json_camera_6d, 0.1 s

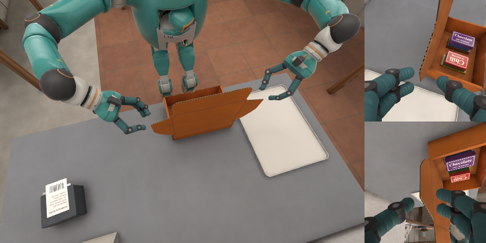R -127 -5 549, 67 34 66, 7 -91 40, 29, tips 0 -24 145, 12 23 146, -12 23 147. L 299 -104 589, -56 62 55, -53 -78 34, 30, tips 0 24 145, 12 -23 146, -12 -23 147. Base. Camera 753, -1 -40 -92
{"right": {"position": [-0.127, -0.005, 0.549], "rotation": [-0.737, 0.222, 0.639, 0.071, -0.914, 0.399], "gripper": 0.029, "thumb": [0.000, -0.024, 0.145], "index": [0.012, 0.023, 0.146], "middle": [-0.012, 0.023, 0.147]}, "left": {"position": [0.299, -0.104, 0.589], "rotation": [-0.641, 0.100, -0.761, -0.528, -0.777, 0.344], "gripper": 0.030, "thumb": [0.000, 0.024, 0.145], "index": [0.012, -0.023, 0.146], "middle": [-0.012, -0.023, 0.147]}, "base": [0.000, 0.000, 0.000]}

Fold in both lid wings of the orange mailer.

{"right": {"position": [-0.104, 0.007, 0.572], "rotation": [-0.736, 0.221, 0.639, 0.071, -0.914, 0.399], "gripper": 0.021, "thumb": [0.000, -0.020, 0.145], "index": [0.012, 0.019, 0.146], "middle": [-0.012, 0.018, 0.147]}, "left": {"position": [0.280, -0.081, 0.608], "rotation": [-0.641, 0.100, -0.761, -0.528, -0.777, 0.343], "gripper": 0.021, "thumb": [0.000, 0.019, 0.145], "index": [0.012, -0.019, 0.146], "middle": [-0.012, -0.018, 0.147]}, "base": [0.000, 0.000, 0.000]}
